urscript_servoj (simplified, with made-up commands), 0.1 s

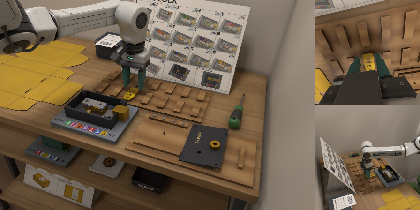R joints -55 47 80 76 -46 -87 -22, 816 68 892, 0 0 -100, 7 -100 0, 43. Torso joints 609. Base. Camera 155 -299 1368, 74 31 -60, 41 -91 4
servoj([-0.9629, 0.8121, 1.4016, 1.3201, -0.7961, -1.5206, -0.3843])
rq_move(139)
set_torso([0.609])
set_base([0.000, 0.000, 0.0000])

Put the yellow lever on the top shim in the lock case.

servoj([-0.9601, 0.8004, 1.4042, 1.3024, -0.7864, -1.5027, -0.3765])
